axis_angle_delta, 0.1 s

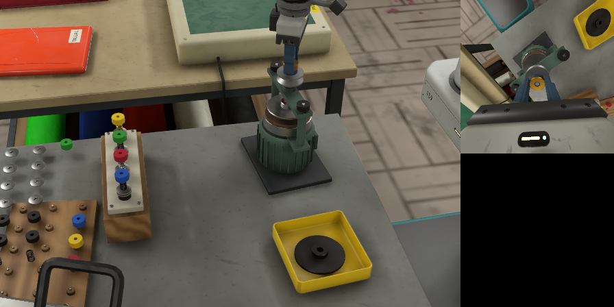R 550 35 264, 0 1 -100, 45 89 0, 31. Base. Camera 920 1184 1020, -16 -75 -64, -98 21 0

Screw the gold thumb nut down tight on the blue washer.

position: 0.0 0.0 0.0; rotation: 0.00 0.00 -1.00 28.8; gripper: 0.0
